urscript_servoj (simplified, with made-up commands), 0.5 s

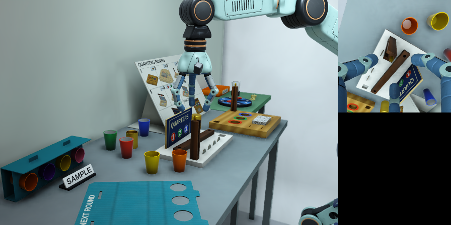R joints -46 47 44 -8 82 50, 453 464 175, 0 0 -100, 100 -6 0, 58, tips 0 -37 147, 32 18 147, -32 18 147. Torso joints 209. Base. Camera 139 1308 398, 40 -88 -26, -91 -42 1
servoj([-0.8020, 0.8276, 0.7609, -0.1334, 1.4297, 0.8741])
rq_move(151)
set_thumb([0.000, -0.037, 0.147])
set_index([0.032, 0.018, 0.147])
set_middle([-0.032, 0.018, 0.147])
set_torso([0.209])
set_base([0.000, 0.000, 0.0000])

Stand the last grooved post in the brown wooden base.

servoj([-0.7846, 0.8683, 0.9052, -0.1363, 1.2427, 0.8811])
rq_move(186)
set_thumb([0.000, -0.030, 0.146])
set_index([0.025, 0.014, 0.145])
set_middle([-0.025, 0.014, 0.145])
